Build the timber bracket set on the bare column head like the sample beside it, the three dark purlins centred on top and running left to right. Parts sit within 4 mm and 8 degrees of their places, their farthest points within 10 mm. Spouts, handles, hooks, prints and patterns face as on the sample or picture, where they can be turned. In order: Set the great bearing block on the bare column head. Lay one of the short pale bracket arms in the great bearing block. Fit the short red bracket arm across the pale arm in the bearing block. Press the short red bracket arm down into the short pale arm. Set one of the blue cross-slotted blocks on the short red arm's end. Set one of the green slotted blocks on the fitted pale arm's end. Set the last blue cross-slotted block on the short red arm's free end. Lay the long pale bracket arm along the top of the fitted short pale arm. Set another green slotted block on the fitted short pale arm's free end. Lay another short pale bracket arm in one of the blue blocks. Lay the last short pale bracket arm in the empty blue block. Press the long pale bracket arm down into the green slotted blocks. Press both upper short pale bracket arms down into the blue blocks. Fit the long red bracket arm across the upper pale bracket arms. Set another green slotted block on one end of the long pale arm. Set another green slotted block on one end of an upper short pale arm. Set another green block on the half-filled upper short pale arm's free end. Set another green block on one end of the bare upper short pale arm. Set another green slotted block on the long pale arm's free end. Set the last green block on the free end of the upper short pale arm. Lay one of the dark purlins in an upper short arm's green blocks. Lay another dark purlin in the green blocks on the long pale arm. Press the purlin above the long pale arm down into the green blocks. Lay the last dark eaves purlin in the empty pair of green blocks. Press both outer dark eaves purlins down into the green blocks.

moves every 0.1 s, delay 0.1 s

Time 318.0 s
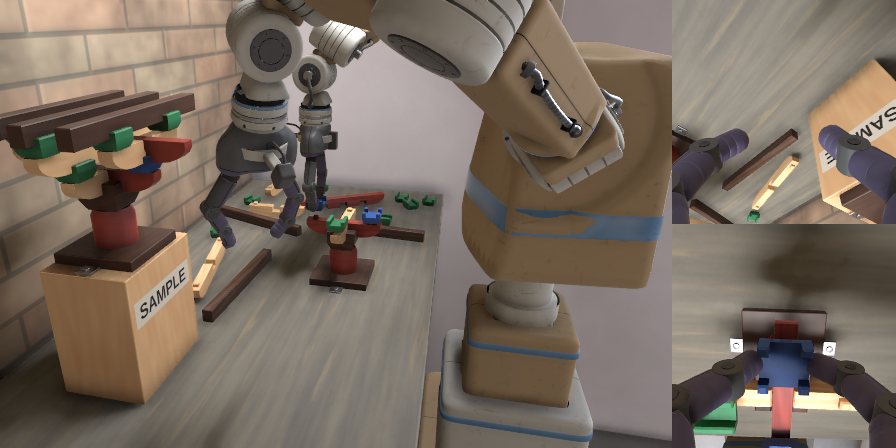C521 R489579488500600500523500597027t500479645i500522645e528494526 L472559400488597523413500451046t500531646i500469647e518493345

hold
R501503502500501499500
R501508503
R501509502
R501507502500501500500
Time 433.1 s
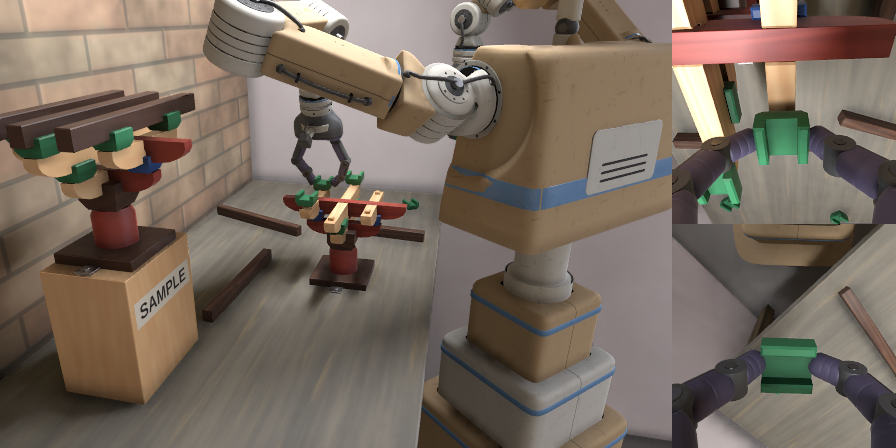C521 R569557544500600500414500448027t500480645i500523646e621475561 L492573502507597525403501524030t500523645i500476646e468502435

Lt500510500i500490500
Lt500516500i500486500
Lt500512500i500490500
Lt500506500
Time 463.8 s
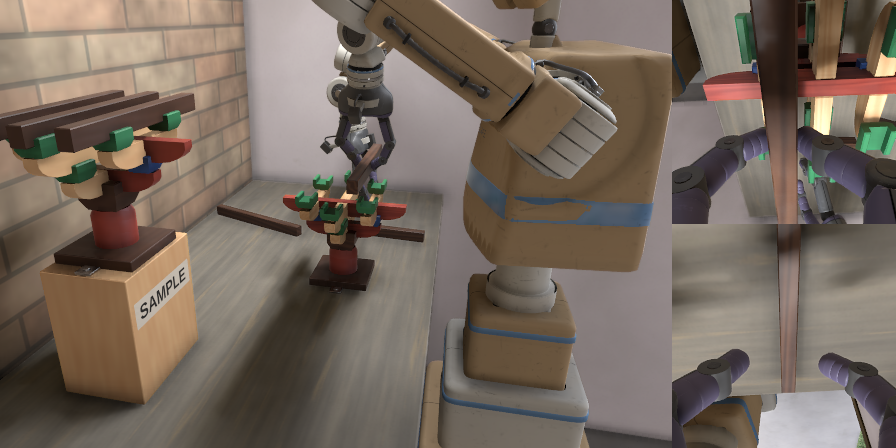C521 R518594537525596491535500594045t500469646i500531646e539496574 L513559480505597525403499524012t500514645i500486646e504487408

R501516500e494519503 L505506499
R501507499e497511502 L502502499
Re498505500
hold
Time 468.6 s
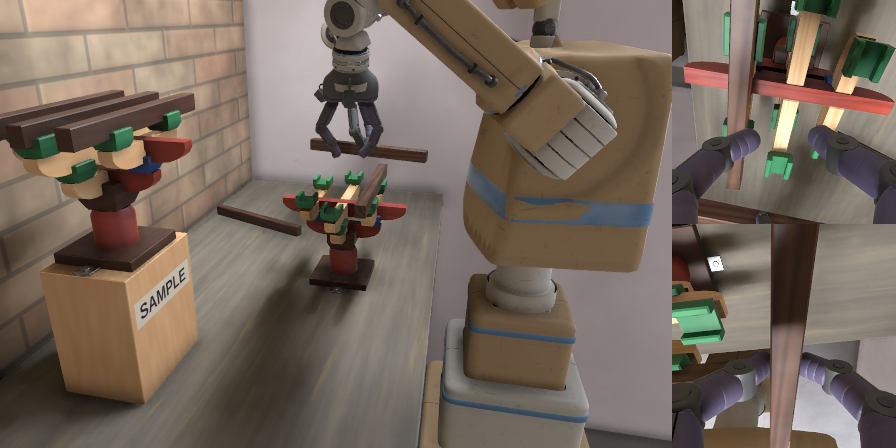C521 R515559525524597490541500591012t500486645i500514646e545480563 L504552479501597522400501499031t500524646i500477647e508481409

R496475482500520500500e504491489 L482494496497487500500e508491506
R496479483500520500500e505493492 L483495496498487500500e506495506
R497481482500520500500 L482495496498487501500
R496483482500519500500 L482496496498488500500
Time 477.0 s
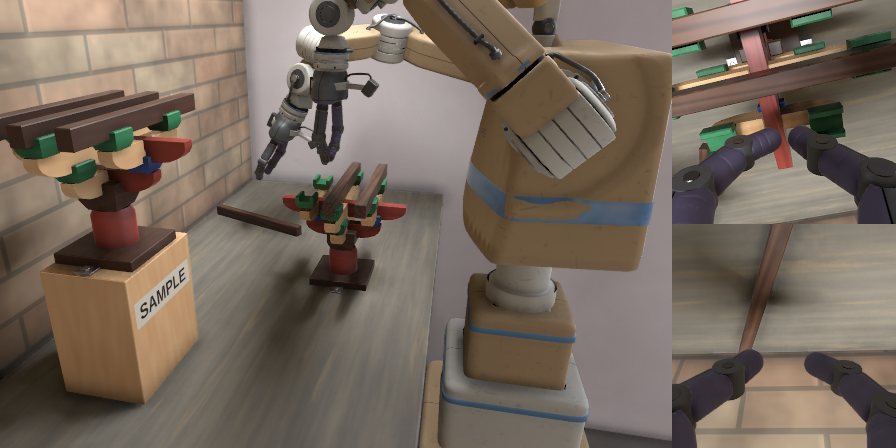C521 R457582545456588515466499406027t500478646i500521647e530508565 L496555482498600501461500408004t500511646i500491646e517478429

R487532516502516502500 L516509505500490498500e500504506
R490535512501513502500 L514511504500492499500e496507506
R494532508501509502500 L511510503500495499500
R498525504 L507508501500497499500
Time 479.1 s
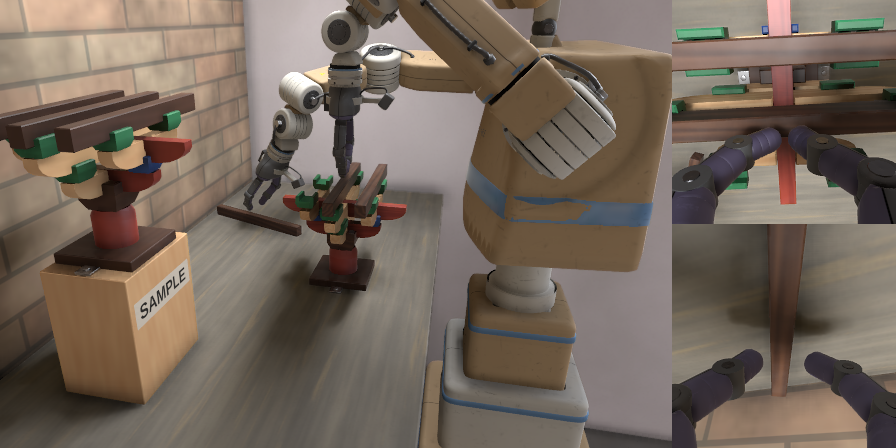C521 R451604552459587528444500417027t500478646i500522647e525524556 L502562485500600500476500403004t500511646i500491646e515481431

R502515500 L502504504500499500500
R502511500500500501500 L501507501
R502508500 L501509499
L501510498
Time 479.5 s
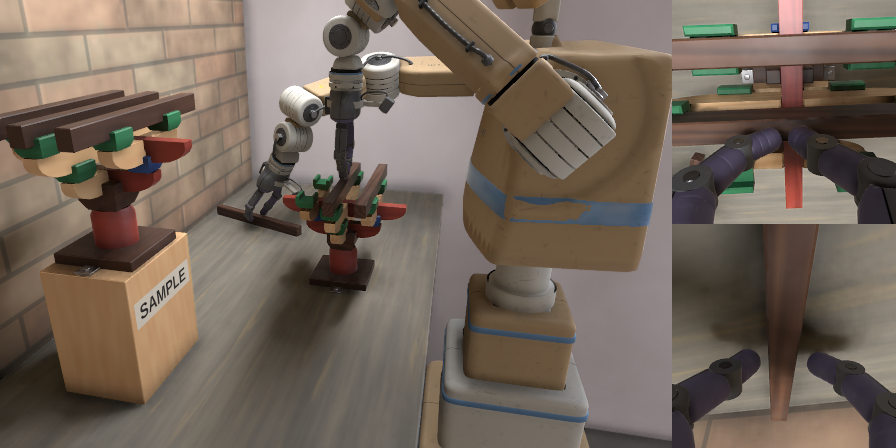C521 R451611552459587528444500417030t500476646i500523647e525529555 L503564487500600500477500403003t500511646i500491646e515482433

R501500499 L501514498
L501515497i500499501
L501515497
L501515498t500497499i500507498
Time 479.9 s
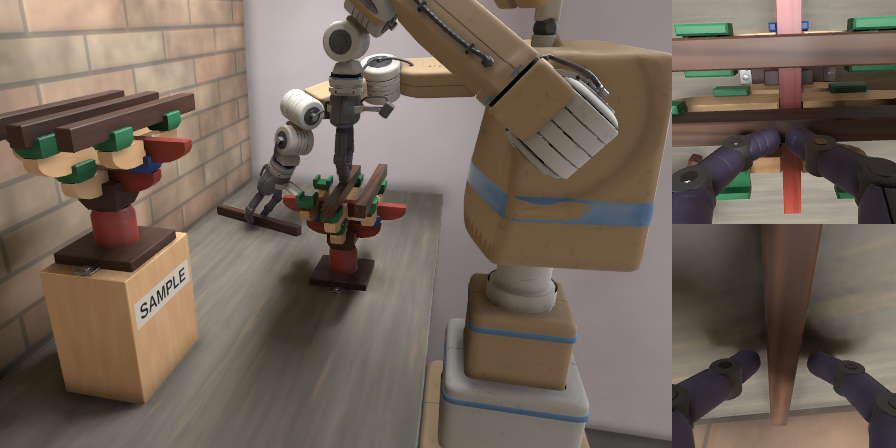C521 R451612552458586528444500417031t500476646i500523647e525530555 L503565486499600500477500403003t500509645i500490645e514483433

Lt500491497i500516494
Lt500486493i500524488
Lt500484493i500526486
Rt500505500i500494500 L502511500i500525486
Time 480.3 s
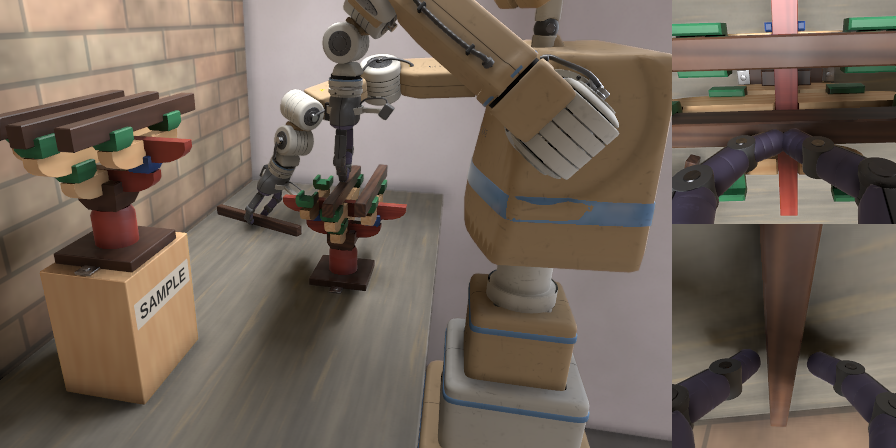C521 R451612552458586528444500417031t500476646i500523647e525530555 L502566486500600500478500403000t500506642i500494643e514483432

L502503500t500484493i500527485
Rt500505500i500494500 L502495499t500484492i500527484
Rt500505500i500494500 L502489499t500484492i500526484
Rt500505500i500494500 L502484499t500486493i500523487
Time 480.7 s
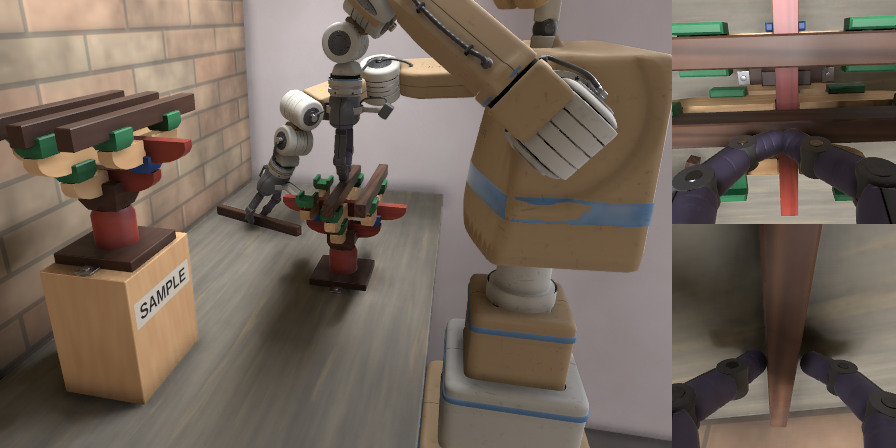C521 R451612552458587528444500417020t500481646i500518647e525530555 L502566486500600500477500403000t500505643i500495644e514483433

Rt500505500i500494500 L504478498t500489495i500519490
Rt500506498i500490496 L507475497t500505503i500495503
Rt500516492i500475487 L506483498
Rt500526486i500462476 Li500496502
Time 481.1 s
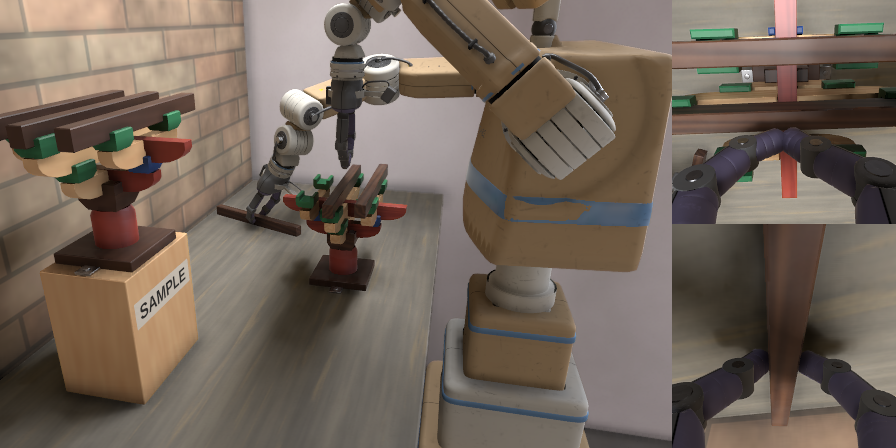C521 R451612552458586528444500417015t500484647i500515648e525530555 L504558485500600500477500403000t500506644i500494645e517479431

Rt500528484i500461474 Lt500502501
Rt500528484i500460474 L502499499
R504486496500499500500 L515503494e499497494
R508471491500497500500t500527485 L533511488e496497487
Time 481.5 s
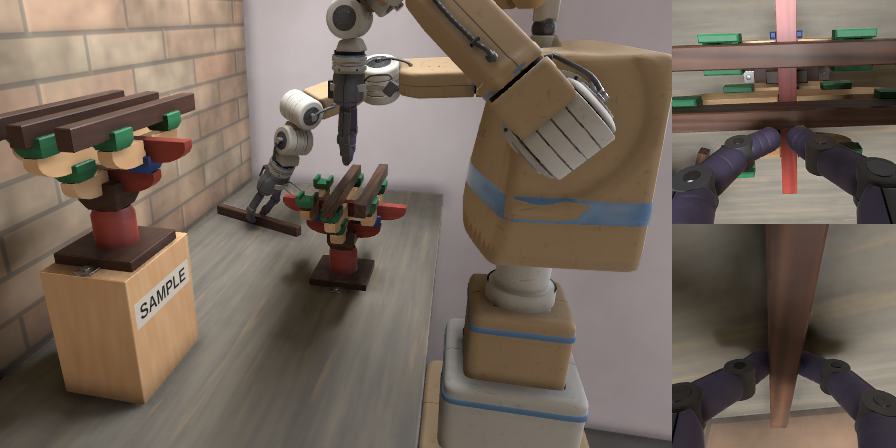C521 R451612552458587528444500417012t500486645i500514647e525530555 L504556485500600500477500403003t500510646i500490647e518478431

R512462485500492500500 L534513488
R515463480500487500500 L522510492
R514467479500484500500 L509505497
R513472480500482500500 L503502498
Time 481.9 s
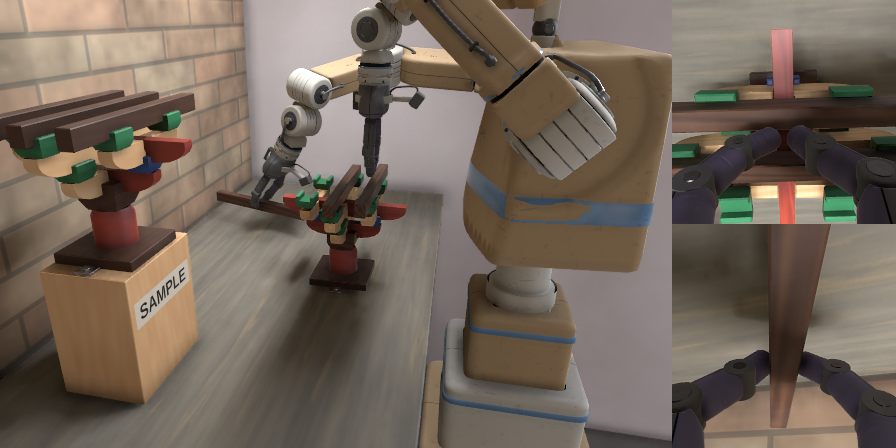C521 R455599547455586523453499411012t500486645i500514647e527521561 L515561482499600500477500403003t500510646i500490647e516478427

R512476482500482499500
R512479483500482499500 L501499499
R511481484500481500500
R510482485500481500500
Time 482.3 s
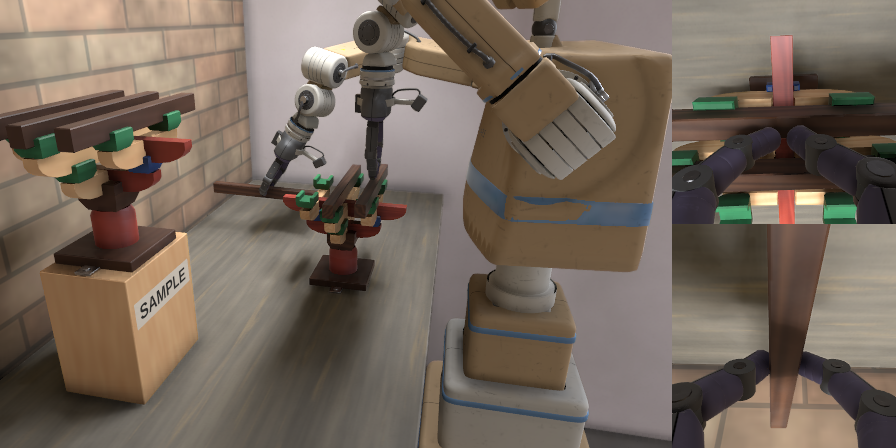C521 R460589539451586511478500402012t500486645i500514647e530514568 L516562481500600500477500403003t500510646i500490647e516478427

R510482485500481500500
R510484485500482500500e507490509
R510485485500482500500
R509484486500481500500
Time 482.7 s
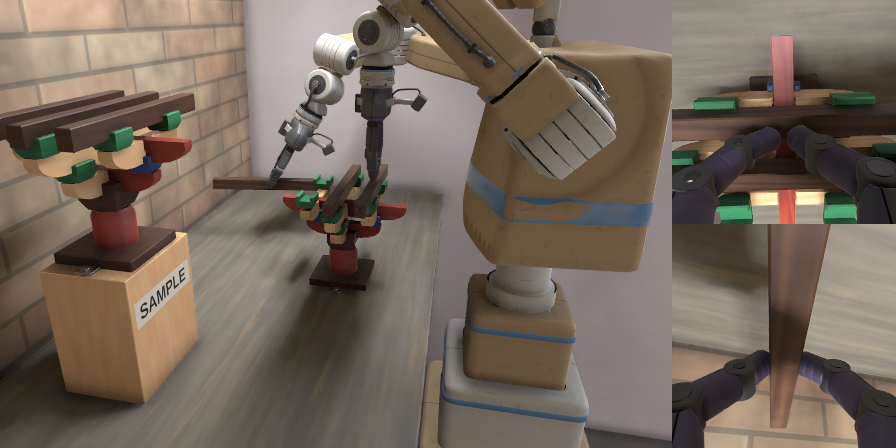C521 R464582532449586497505500400012t500486645i500514647e533509573 L516562481500600500477500403003t500510646i500490647e516478427

R509485487500482499500
R509485485500482500500
R509487485500482500500
R510487485500481500500
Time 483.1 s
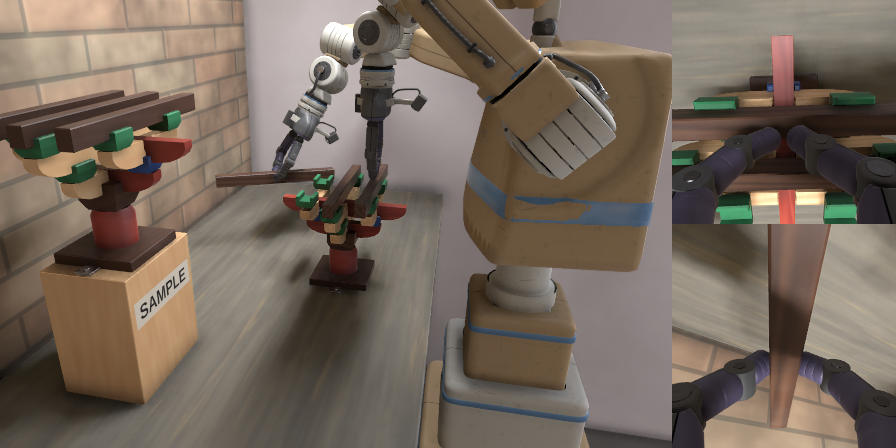C521 R467576526452586484532500405012t500486645i500514647e536507576 L516562481500600500477500403003t500510646i500490647e516478427

R509486485500481500500
R509486485500482500500
R510487485500482500500
R511488484500481500500
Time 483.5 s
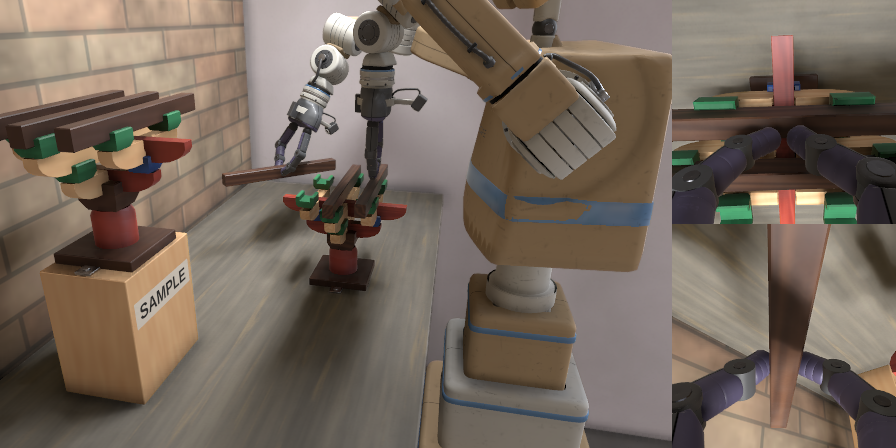C521 R471571520458586472556501417012t500486645i500514647e538505578 L516562481500600500477500403003t500510646i500490647e516478427

R511487482500481500500
R510487481500482499500
R511488481500482499500e498492491
R512488480500482500500e498492491
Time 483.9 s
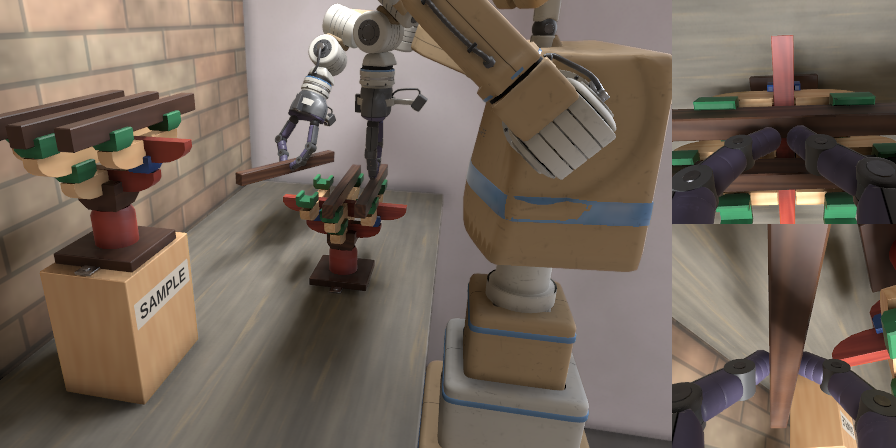C521 R475566513468587462577500436012t500486645i500514647e538502576 L516562482500600500477500403003t500510646i500490647e516478427

R514488478500482500500e497493489
R515488475500482500500e495493486
R517489470500482500500
R520490466500483500500
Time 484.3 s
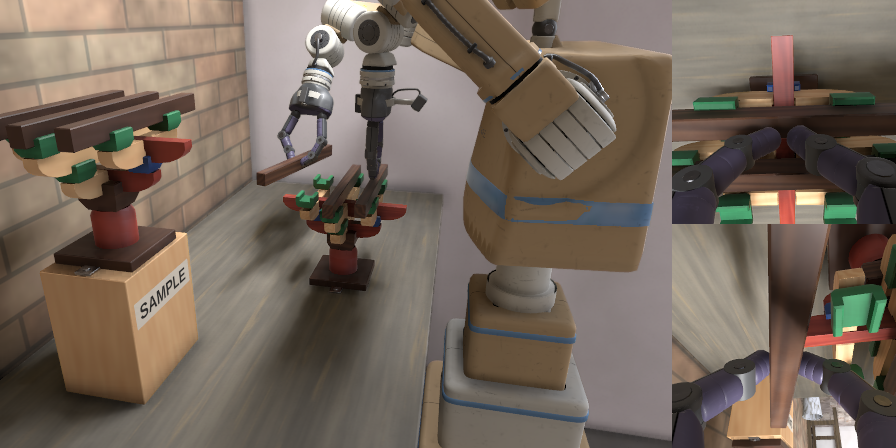C521 R481562503479587455591500458012t500486645i500514647e537499572 L516562481500600500477500403003t500510646i500490647e516478427

R520496468500487500500
R517501473500492500500
R511505483
R505505492499499500500
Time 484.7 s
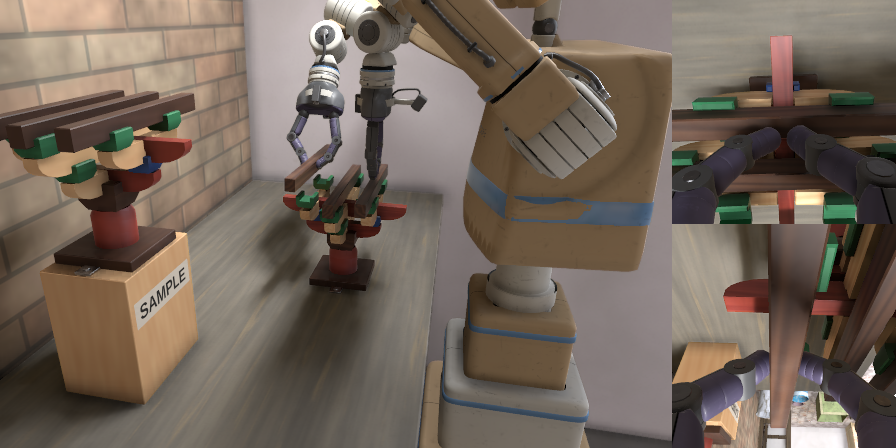C521 R488561491488587452597500476012t500486645i500514647e534497566 L516562481500600500477500403003t500510646i500490647e516478427

hold
hold
hold
hold
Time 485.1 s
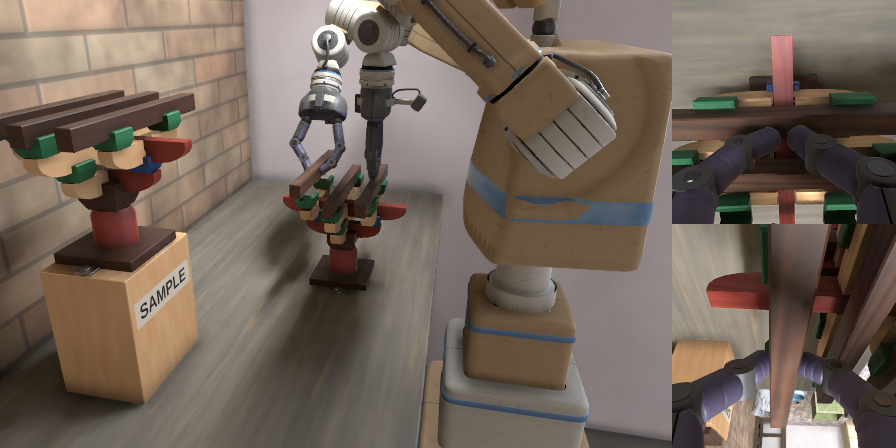C521 R489562489488586451597500477012t500486645i500514647e534499565 L516562481500600500477500403003t500510646i500490647e516478427

hold
R501499500
R501500500
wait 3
R501503499501500499500
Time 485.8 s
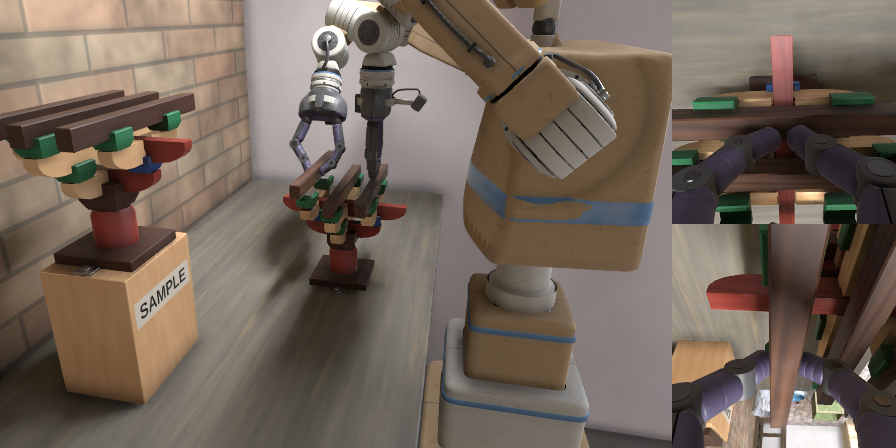C521 R489563489488586451597500477012t500486645i500514647e534499565 L516562481500600500477500403003t500510646i500490647e516478427

R500508498501499498500
R500510498501499499500
R501509499
R502507500
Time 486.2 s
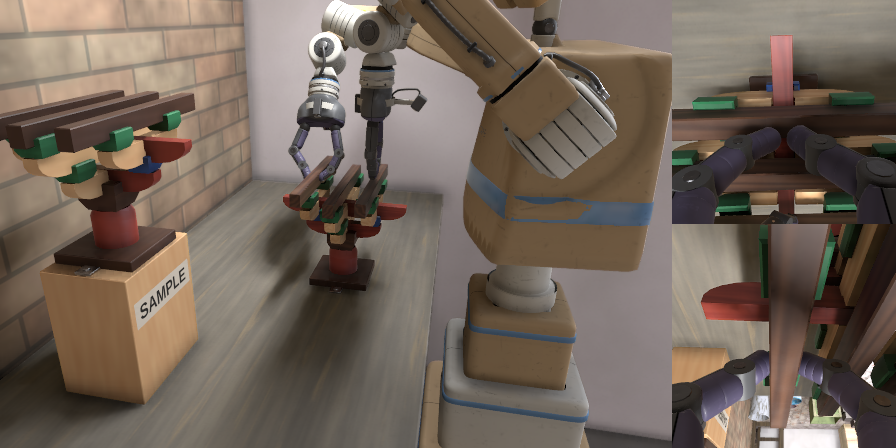C521 R489566488490587452598499478012t500486645i500514647e532500564 L516562481500600500477500403003t500510646i500490647e516478427

R502505500
R501502500
hold
hold
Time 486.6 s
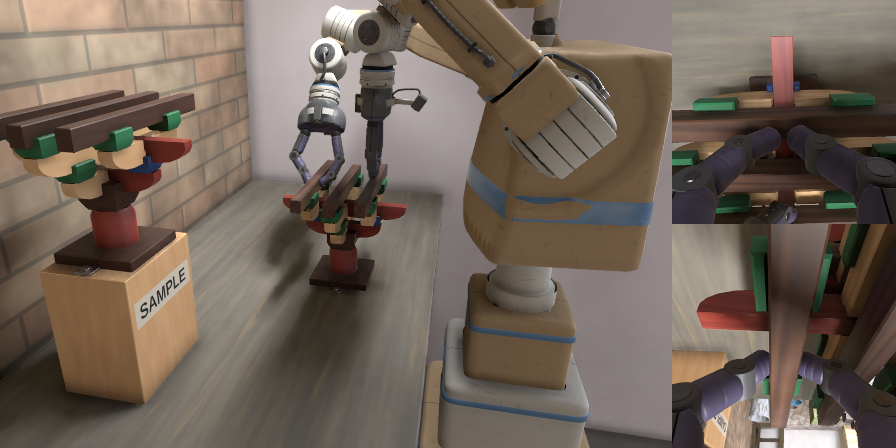C521 R489568489490587452598499478012t500486645i500514647e532502564 L516562481500600500477500403003t500510646i500490647e516478427

R501500499t500521490i500468482
Rt500507497i500488495
Rt500499500i500501500
Rt500497500i500503500
Rt500495500i500504500
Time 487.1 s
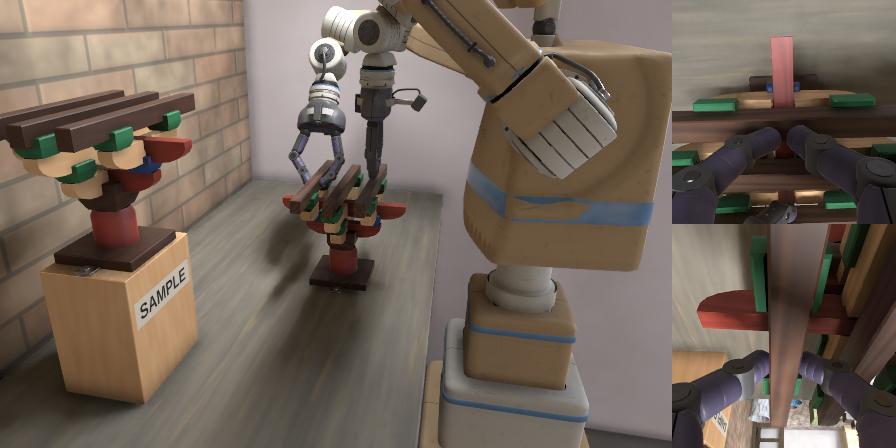C521 R489569489490587452598499478014t500484646i500515647e532502564 L516562481500600500477500403003t500510646i500490647e516478427

Rt500493500i500507500
Rt500495500
Rt500498501i500503500
R501497499
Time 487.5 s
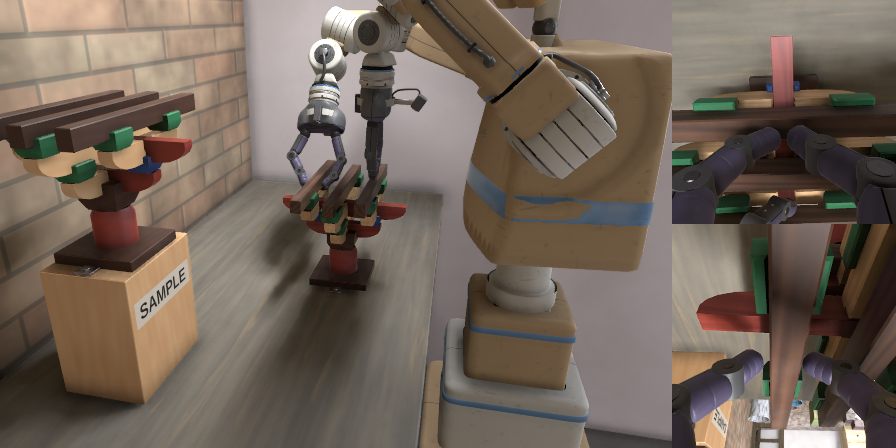C521 R489569489490587452598499478027t500477646i500521647e532502564 L516562481500600500477500403003t500510646i500490647e516478427

R501492499t500501500
R501487500
R501485500500497500500
R501485500500492500500
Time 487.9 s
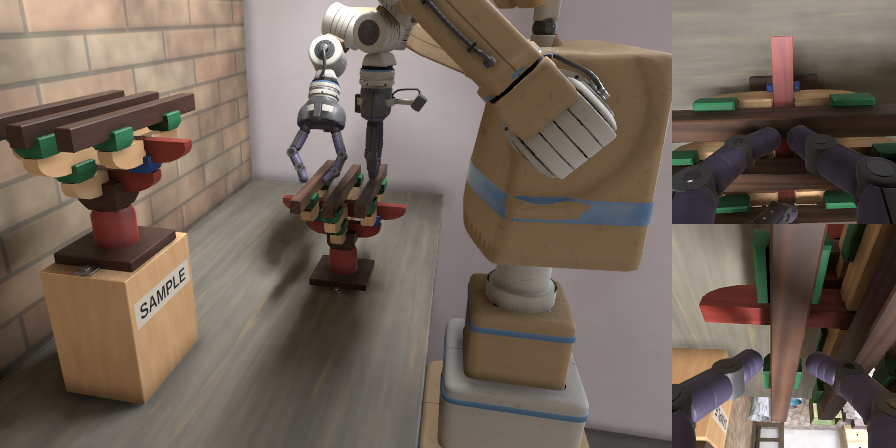C521 R489566488490587452598499478028t500478646i500522647e532500564 L516562481500600500477500403003t500510646i500490647e516478427

R500489499500487500500
R500494499500483500500
R499496499500481500500
R500497499500481500500
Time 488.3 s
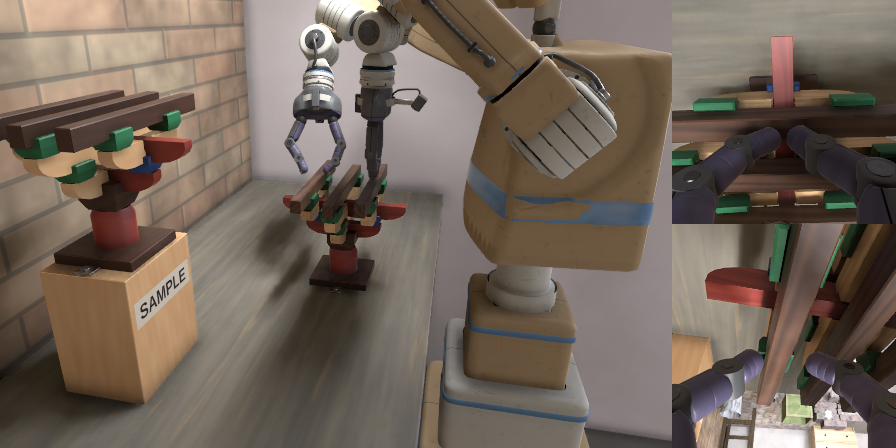C521 R489562489499587451600499496028t500478646i500522647e532497560 L516562481500600500477500403003t500510646i500490647e516478427

R500497499500481501500
R500497499499480501500
R500498499499480500500
R500498499500481500500
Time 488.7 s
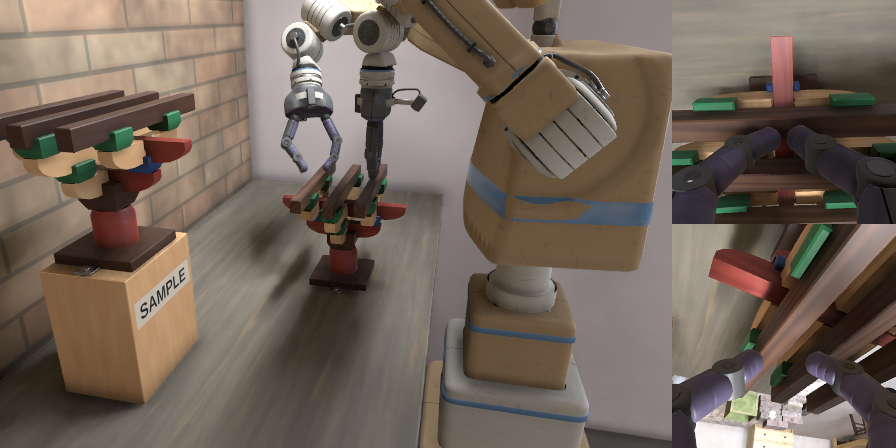C521 R488561489512587452597499524028t500478646i500522647e531495552 L516562481500600500477500403003t500510646i500490647e516478427

R501499499500483501500
R501500499500486501500
R501501500500490500500
R502501500500494500500
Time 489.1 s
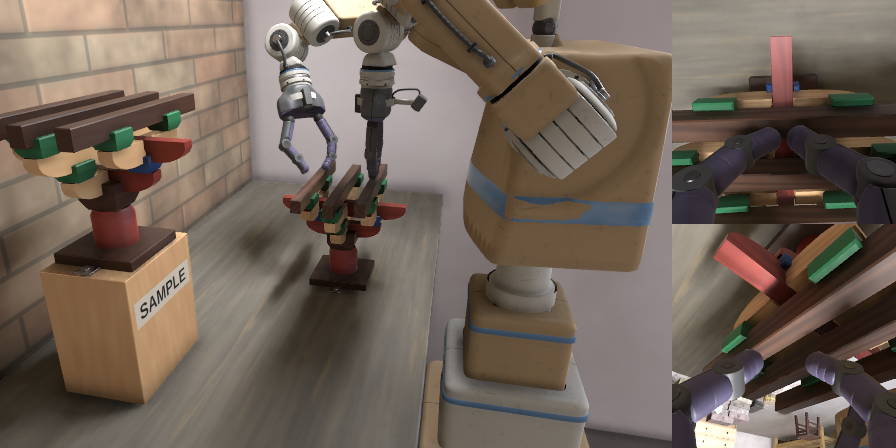C521 R488561488524587456588500548028t500478646i500522647e530495541 L516562481500600500477500403003t500510646i500490647e516478427

R502500500500497500500
hold
hold
hold
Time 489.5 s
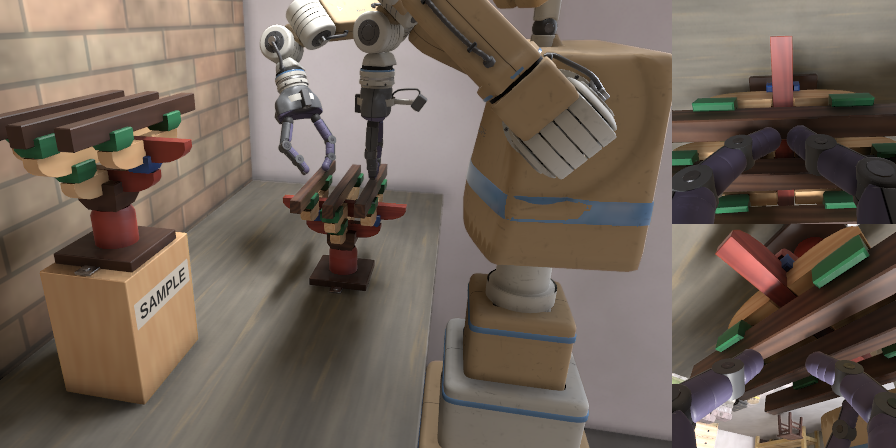C521 R488562488526587458585500553028t500478646i500522647e530495538 L516562481500600500477500403003t500510646i500490647e516478427

Rt500505500i500494499
hold
Rt500505500i500494500
Rt500505500i500495500
Rt500504500i500496500
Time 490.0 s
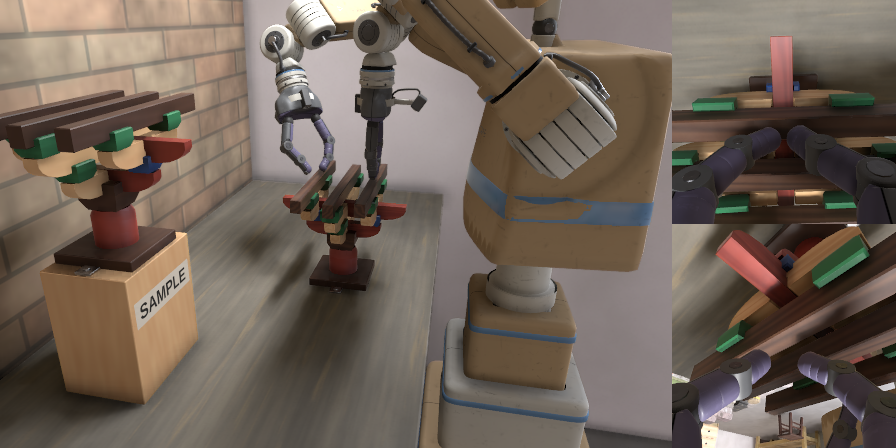C521 R488562488526587458585500553016t500484646i500516647e530495538 L516562481500600500477500403003t500510646i500490647e516478427

Rt500505500i500495500
Rt500501500i500498500
Rt500501500i500498500
Rt500501500
hold
Ri500498500
hold
R502500500t500501500 L501499500
R503501501 L501500502
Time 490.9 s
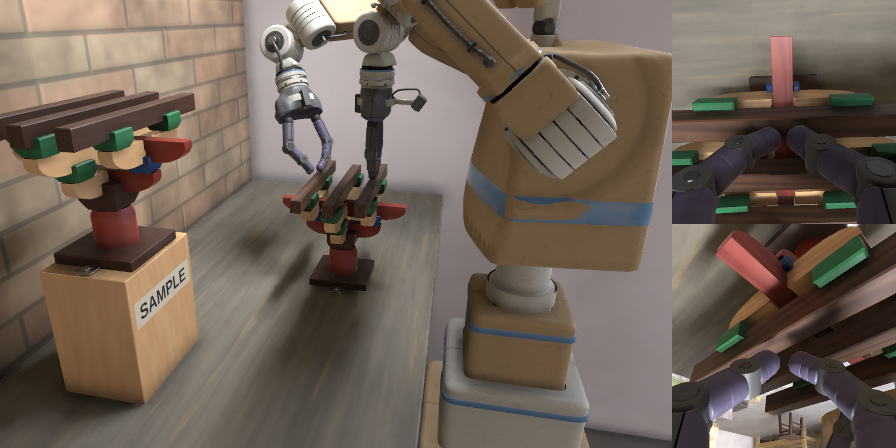C521 R488562488526587458585500553005t500489646i500510647e530495538 L516562481500600500477500403003t500510646i500490647e516478427

R505501502 L501502503
R505502502 L501503504
R504504501 L501504503
R503508500 L502507501
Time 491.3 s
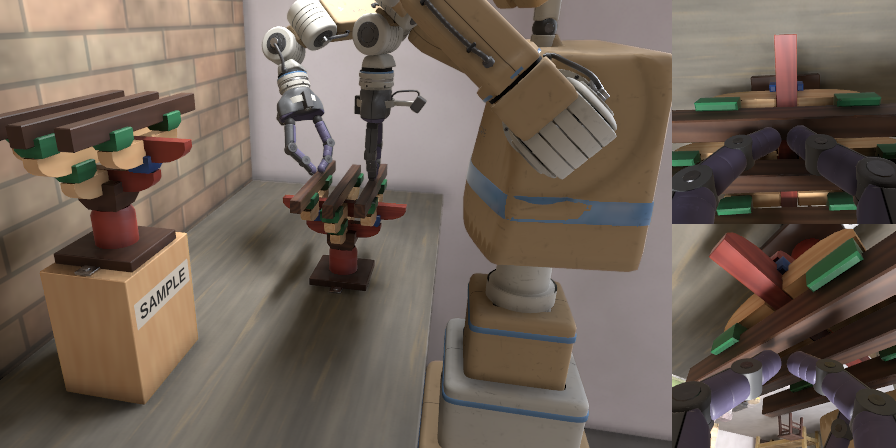C521 R489563489526587458585500553003t500490646i500510646e530495540 L516563482500600500477500403003t500510646i500490647e516479428

R501510500 L502510499
R501512500 L501512498
R501514501t500497501 L500515498
R500516501t500497502 L500515498500500499500t500503501
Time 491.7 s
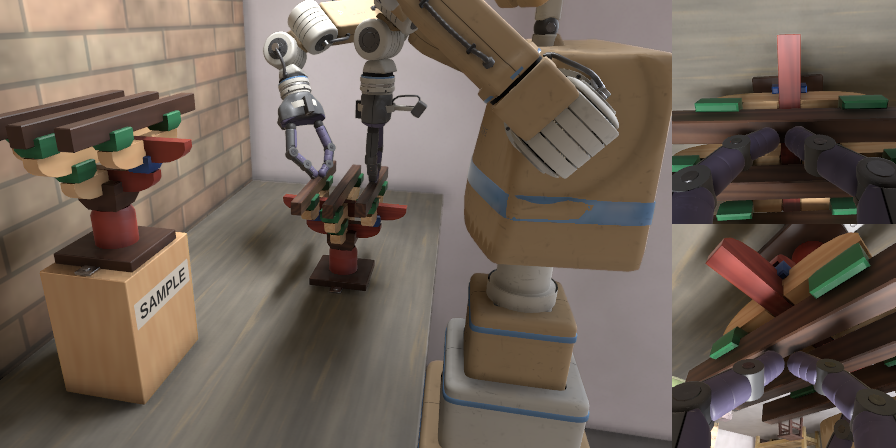C521 R489565489526587457585501553002t500492644i500510647e530496541 L516565483500600500477500403003t500509645i500489646e515480429

R501516501t500494503 L500514498t500502501i500501500
R502516501t500495503i500497499
hold
Lt500502502
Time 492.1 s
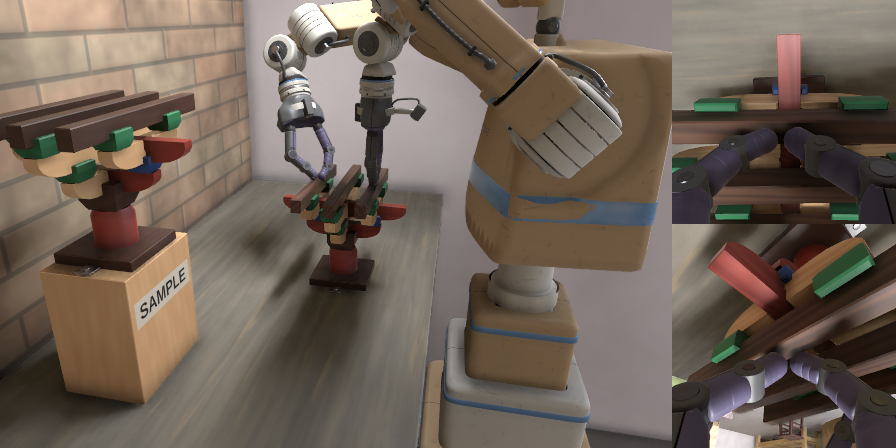C521 R489566489525586457585502553001t500494642i500512647e529497541 L516566483500600501477501403004t500508644i500488645e514481429

hold
R502512499 L501512499
R502509499502499498500 L501509499499499500500
R501508499502497498500 L501508499499498500500
R501508498501497499500 L501508500499497500500
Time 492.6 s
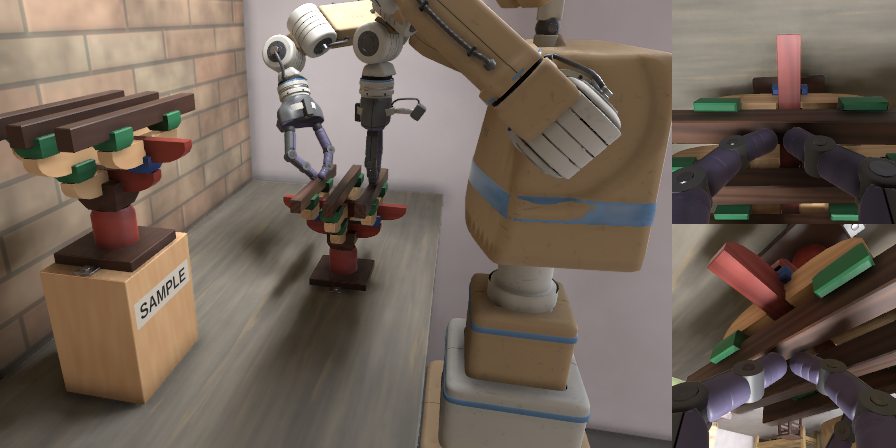C521 R489566489527586457584500554001t500494642i500512647e529497540 L516566483500600501478501402002t500507643i500489645e514481429

R502508498501498500500
L501508500500499500500
hold
L501508499
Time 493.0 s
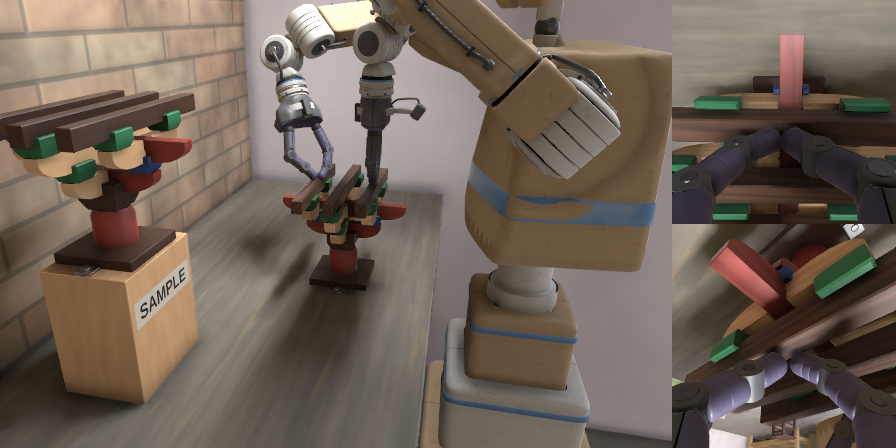C521 R489566489528587458583500555001t500494642i500512647e529498538 L516566483500600501481501402000t500506643i500491645e514481429

hold
hold
hold
hold
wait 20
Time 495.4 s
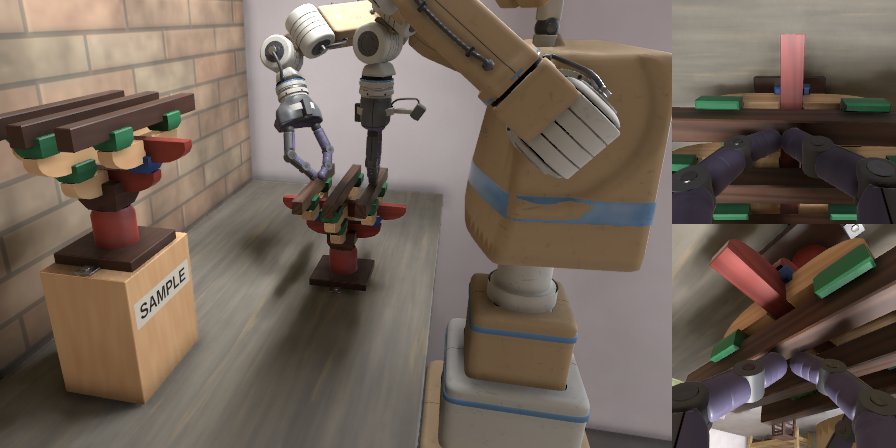C521 R489566489528587458583500556001t500494642i500512647e529498538 L516566483500600501481501402000t500506643i500491644e514481429

hold
hold
hold
hold
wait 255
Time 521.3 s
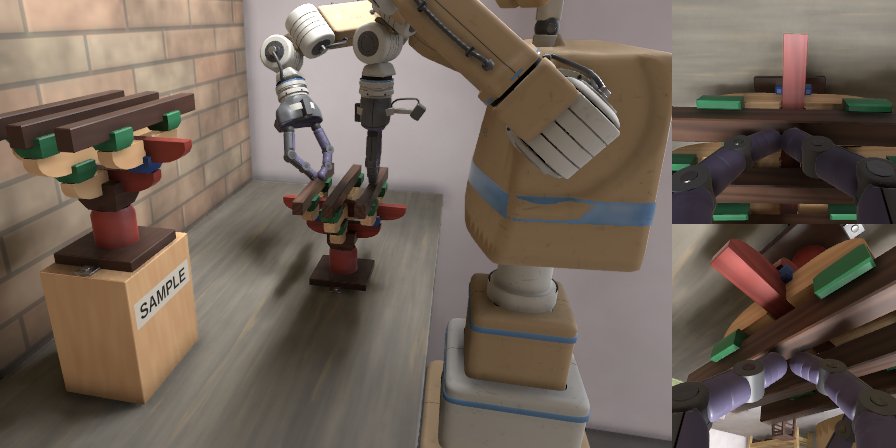C521 R489566489528587458583500556001t500494642i500512647e529498538 L516566483500600501481501402000t500506643i500491644e514481429

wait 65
R502502499 L501501498
R502496499t500490504i500503500 L501495498t500510503i500493502
R502489499t500480504i500515501 L502489498t500521504i500482503
R503482501t500476502i500524500 L502482496t500526501i500475501
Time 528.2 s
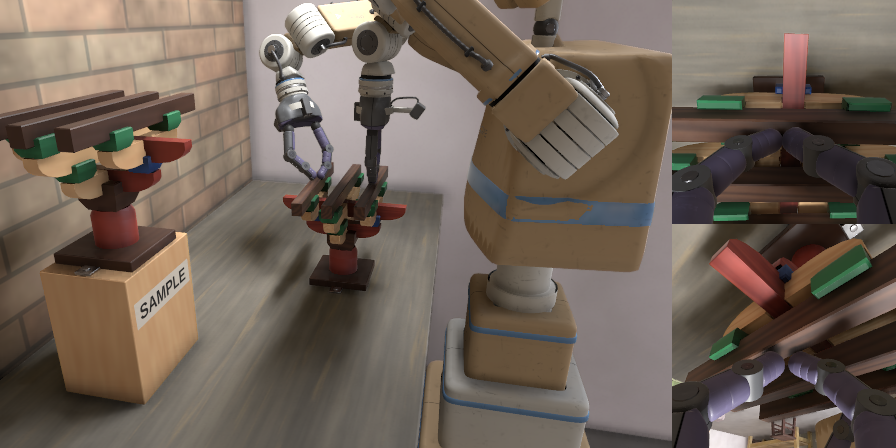C521 R489565489528587459583500556004t500490644i500511646e529497538 L516565483500600500481501402003t500509645i500490645e514481429

R506469509t500480500i500521500 L500469489t500520500i500479500
R507459518 L498459481e514478479
R507457523 L496457477e520474475
R507461523 L496461476e522476476
